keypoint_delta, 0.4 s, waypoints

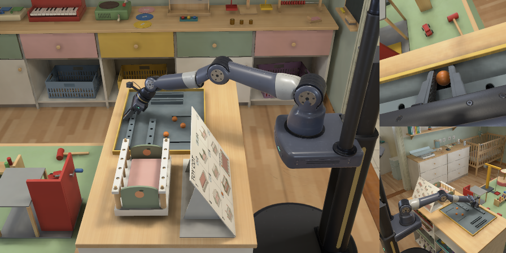R -323 1172 1740, -64 77 0, 1 1 100, 24. Base. Camera 1196, -1 58 81, 100 2 0

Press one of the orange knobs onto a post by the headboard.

R501461490499500524499500475 B500500500
